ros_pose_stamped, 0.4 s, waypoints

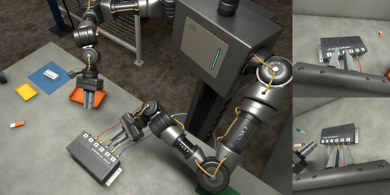R 593 -154 1056, 48 51 -71, 49 -83 -26, 15. L 578 27 1005, 85 -11 -51, -12 -99 3, 16. Base. Camera 668 384 1786, -34 -48 -81, -82 58 0
right_pose: {position: {x: 0.5934, y: -0.1539, z: 1.0565}, orientation: {x: -0.903, y: -0.200, z: -0.315, w: 0.211}}
right_gripper: {position: 0.0150}
left_pose: {position: {x: 0.5783, y: 0.0272, z: 1.0055}, orientation: {x: 0.867, y: -0.044, z: 0.495, w: 0.041}}
left_gripper: {position: 0.0163}
base: {forward: 0.0000, left: 0.0000, turn_left: 0.000}

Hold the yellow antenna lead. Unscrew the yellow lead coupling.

right_pose: {position: {x: 0.6194, y: -0.1831, z: 0.9801}, orientation: {x: -0.917, y: -0.170, z: -0.301, w: 0.200}}
left_pose: {position: {x: 0.5547, y: -0.0394, z: 0.9483}, orientation: {x: 0.892, y: 0.089, z: 0.440, w: 0.054}}
